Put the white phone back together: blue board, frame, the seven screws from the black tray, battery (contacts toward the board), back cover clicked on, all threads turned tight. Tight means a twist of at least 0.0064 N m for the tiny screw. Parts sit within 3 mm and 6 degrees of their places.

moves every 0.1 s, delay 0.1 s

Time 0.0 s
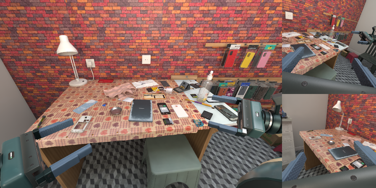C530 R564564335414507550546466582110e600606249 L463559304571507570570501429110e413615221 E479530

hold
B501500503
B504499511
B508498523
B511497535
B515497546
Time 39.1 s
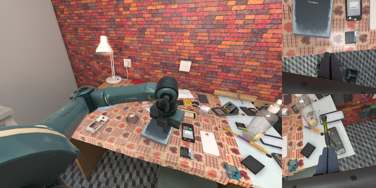C530 R644582289526570566593501462001e625548178 L527595335512598517581500442001e450561342 E535530

B504486508
B505481511
B506477514
B508474516
B509470518
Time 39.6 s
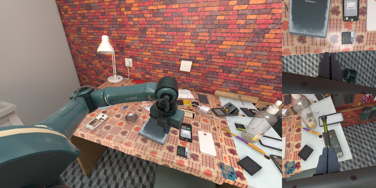C530 R644582289527570566593500462001e624548178 L527595335512598517581500442001e449561343 E535530

B510467519
B510464520
B511463522
B511462523
B512462523
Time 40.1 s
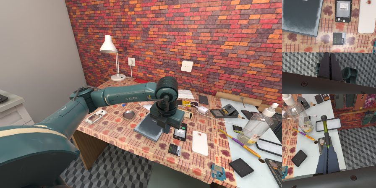C530 R644582289527570566593501462001e623548178 L527595335512598517581500442001e449561343 E535530

B511462523
B511463522
B511464521
B510467519
B509470518
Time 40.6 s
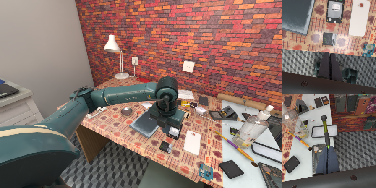C530 R644582289526571566593501462001e625548178 L527595335512598517581500442001e450561342 E535530

B508473516
B507477514
B505481511
B504486509
B502490506
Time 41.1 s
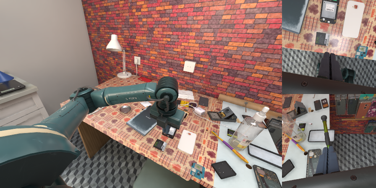C530 R644582289526571566593501462001e624548178 L527595335512598517581500442001e449561342 E535530

hold
hold
hold
hold
hold
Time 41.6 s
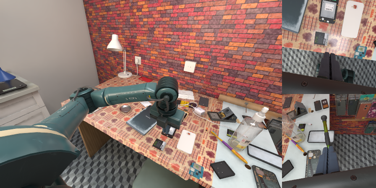C530 R644582289526570566593500462001e625548178 L527595335512598517581500442001e450561342 E535530

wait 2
R500501500 L500501500
R500507500e500507500 L500507500e500507500
R500516500e500516500 L500516500e500516500
R500523500e500522500 L500523500e500522500
R500526500e500523500 L500526500e499524500
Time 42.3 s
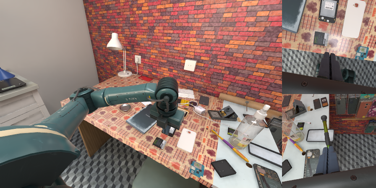C530 R644582289526571566593501462001e625548178 L527595335512598516581500442001e450561342 E535530

R500525500e500523500 L500525500e499524500
R500521500e500523500 L500521500e500523500
R500513500e500518500 L500513500e501517500
R500505500 L500505500
hold
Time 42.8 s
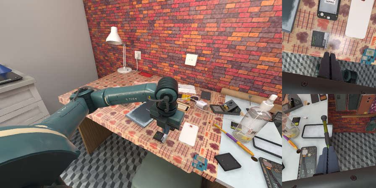C530 R644582289527570566593500462001e625548178 L527595335512598516581500442001e450561342 E535530

hold
hold
hold
L502490499e502489503
L506481498500502500500e506480505
L521486494500512501500
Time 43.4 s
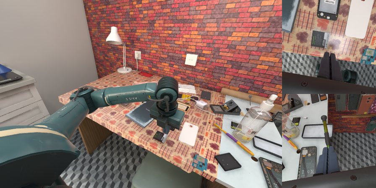C530 R644582289527571566593500462001e625549178 L527592334512598517581500442001e451556343 E535530

L537499489499523501500
L547508486499529501500
L548510485499530501500
L548511485500530500500
L549511485500530499500
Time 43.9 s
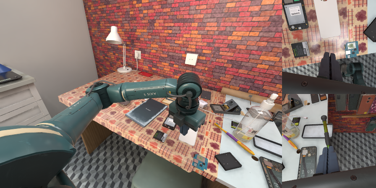C530 R644581290527570566593500462001e625548178 L545592329515598510554500416001e467556342 E535530

L549511485500529499500
L549511485500529498500
L548512486500528497500
L547514486501525497500
L543516487501515498500
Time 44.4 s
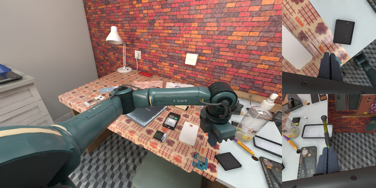C530 R644581289527570566593500462001e625548178 L570598321519598500504499400001e488557336 E535530

L538517489
L529515493
L519511495
L510506498
hold
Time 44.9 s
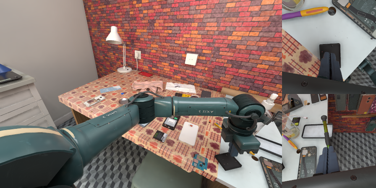C530 R644581290527570566593500462001e625548178 L588605316520598498491500400001e504559327 E535530

hold
hold
L498509498
L497517497
L497518498
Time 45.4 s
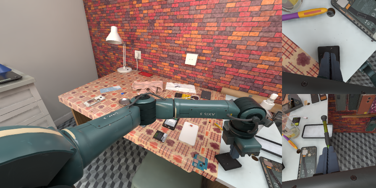C530 R644581289526570566593501462001e625548178 L588609315521598498491500400001e503561327 E535530

L499513500
L500508500
L500506500
hold
hold
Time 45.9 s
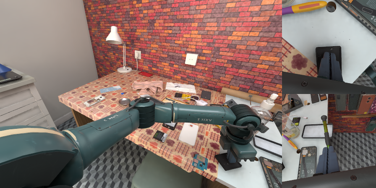C530 R644581290527570566593500462001e625548178 L588613315521598498491500400001e503562327 E535530

hold
L500502500500500500507
hold
hold
hold
L500500500
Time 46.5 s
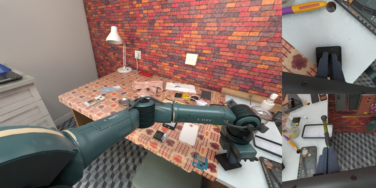C530 R644581290527570566593500462001e625548178 L588613315521598498491500400007e502562327 E535530

L500496500
L500492500500500500511
L500491499
L500494500
L500497500
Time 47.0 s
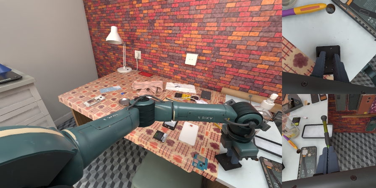C530 R644581289526570566593501462001e625548178 L588610315521598498491500400018e502561327 E535530

hold
hold
hold
hold
hold
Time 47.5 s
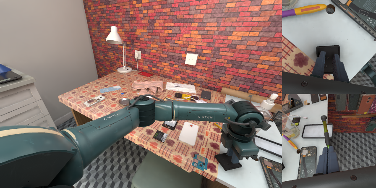C530 R644581289526570566593501462001e625548178 L588610315521598498491500400018e503561327 E535530

hold
hold
hold
hold
L490491502497506495500
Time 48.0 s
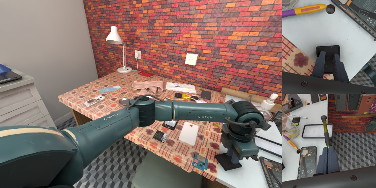C530 R644581289526570566593501462001e625548178 L588610315521598498491500400018e503561327 E535530

L480482504493512488500
L467481508492515484500
L459487508492515483500
L455493508493515482500
L455497508494515481534
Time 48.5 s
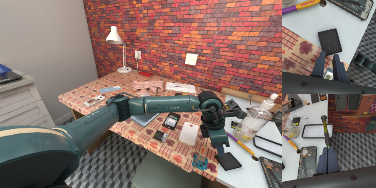C530 R644581289526570566593501462001e625548178 L573603318541589481469494405018e482565337 E535530

L458503508495514482500
L463507507495512484500
L472509505496509487500
L481507504498506490500
L490504502
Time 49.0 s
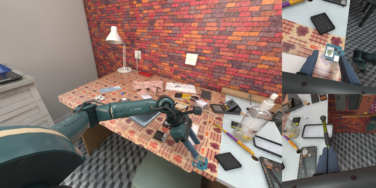C530 R644581289526570566593501462001e625548178 L555605321559572464448499414051e450574337 E535530

hold
L500501500
hold
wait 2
L512504492500500500497
L522508485500501500496
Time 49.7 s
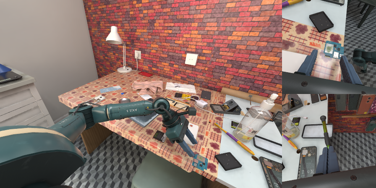C530 R644581289527570566593500462001e625548178 L553606321560571463447500415052e446576336 E535530

L523511484
L515510490500500499497
L507510495
L502510498500500500497
L501508500
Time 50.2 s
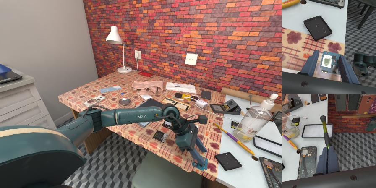C530 R644581290527570566593500462001e625548178 L562611316560570462447500415042e454580335 E535530

L500505500500500500497
L500503500
L499503500500500500497
hold
L499503500500500501497
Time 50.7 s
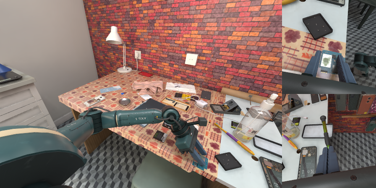C530 R644581290527570566593500462001e625548178 L562612316560570462446500416036e454580335 E535530

hold
L499503500500500501497
hold
R500500500 L500502500500500500497
L500501500
L500500500
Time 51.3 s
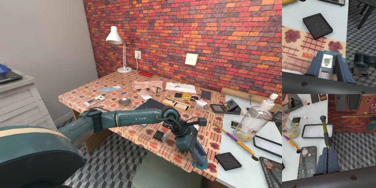C530 R644581289526570566593501462001e625548178 L562612316560570462447500416030e454580335 E535530

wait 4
L500500500500500500496
hold
L500499500
L500495500
L500491500
L500493500
hold
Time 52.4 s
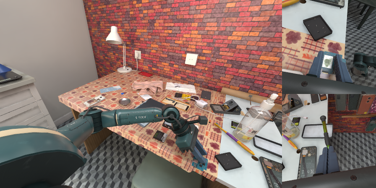C530 R644581289527570566593501462001e625548178 L562610316560570462447500415026e454579336 E535530

hold
L498499501500500500526
L490495506
L481490512501499501500
L479489514
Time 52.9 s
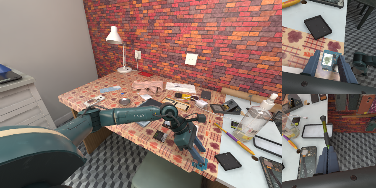C530 R644581289526570566593501462001e625548178 L559608317560570462447500415044e453579336 E535530

L484491510
L491496505
hold
hold
hold
L511505493500501499475
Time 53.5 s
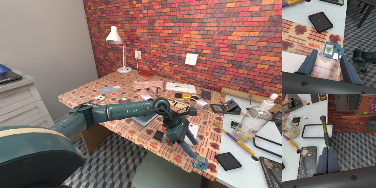C530 R644581289526570566593501462001e625548178 L553605321560571463447500415052e446576336 E535530

L521509486501502499500
L522511486
L515510491500501500500
L507510496
L502510499
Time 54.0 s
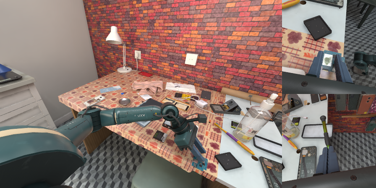C530 R644581289527570566593500462001e625548178 L561609316559571462445501416027e454579336 E535530

L500508500
L499505500
L500503500
hold
hold
L500502500
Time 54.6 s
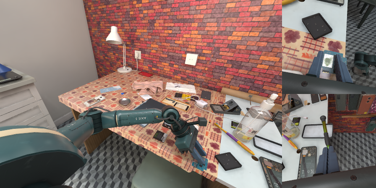C530 R644581289527570566593500462001e625548178 L562612316560570461445501416027e454580335 E535530

L500501500501500500497
hold
L500500500500500500497
L500500500500500500497
hold
L500501500500500500497
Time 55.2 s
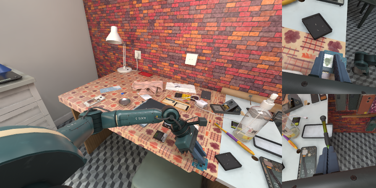C530 R644581289527570566593501462001e625548178 L562612315560570462445501416021e454580335 E535530

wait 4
L499491500500500500497
L499481501500499501500
L499475507501493503500
L498479514501486506500
L497486519501480507500
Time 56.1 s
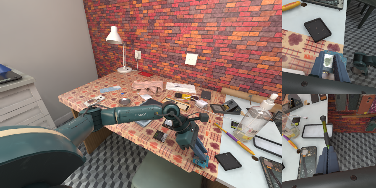C530 R644581289526570566593501462001e625548178 L561605317560573466451500413021e454575337 E535530

L497494522501475508500
L497498523501473507500
L496499524501472506500
L495500524502471505500
L495499524502471504500
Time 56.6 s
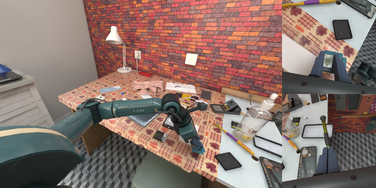C530 R644581289527570566593500462001e625548178 L559602329559580496495498400021e454572339 E535530

L495499524502471502500
L495499524502471500500
L495499524503471499500
L494499524503472498500
L494498524504472496500
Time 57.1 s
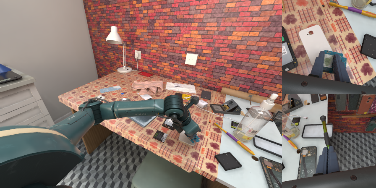C530 R644581289527570566593500462001e625548178 L557602341553581526541503409021e456572339 E535530

L494498524504472495500
L494498523505472493500
L493500525505474493500
L493502529504481494500
L493503533503490497500
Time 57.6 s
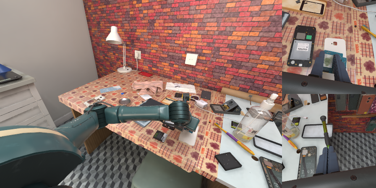C530 R644581289527570566593500462001e625548178 L554601353540573555580502440021e460576337 E535530

L493504530501496499500
L495504523
L498503512
L499501504
hold
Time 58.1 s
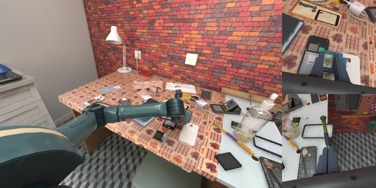C530 R644581289526570566593500462001e625548178 L551603366537571560585501447021e458576337 E535530

hold
L498501508
L495503519
L492504533
L491506539500501500500e490492502
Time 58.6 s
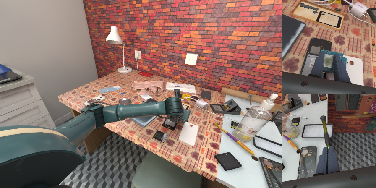C530 R644581289526570566593501462001e625548178 L550603372536571560585501447021e455575338 E535530

L492509532
L495511518
L498512506
L500511502
L500509500
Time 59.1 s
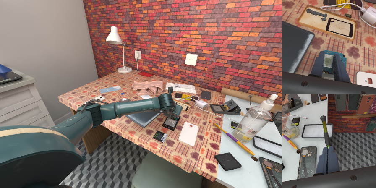C530 R644582289526570566593501462001e625548178 L547609383537571560585501447021e453575337 E535530

L500506499
L500503500
L500503500
L500504500
L500505499
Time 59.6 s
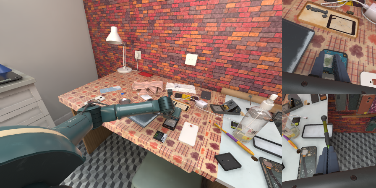C530 R644582289527570566593500462001e625548178 L547612383537571560585501447021e453576337 E535530

L500505499500500500500
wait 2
L500505500
L500507500
L500509500
L500511500
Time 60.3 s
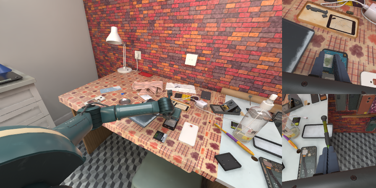C530 R644582290527570566593500462001e625548179 L547612383538570561585501447021e453576337 E535530

L500512500
L500514500
hold
hold
L500509500498500502504
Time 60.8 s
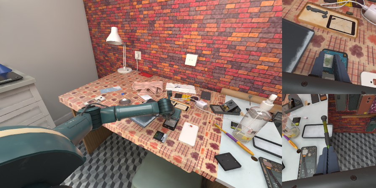C530 R645582290527570566593500462001e625548179 L548612383538569562585501447021e453577337 E535530

L500505500
L500502499
L500500499499500501510
L500500499499500500506
hold
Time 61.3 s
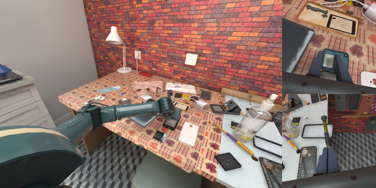C530 R644582289527570566593501462001e625548178 L547612383537570561585501447030e453576337 E535530

hold
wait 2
L500492501
L498485501
L489482504500501501500
L476484507500501501500
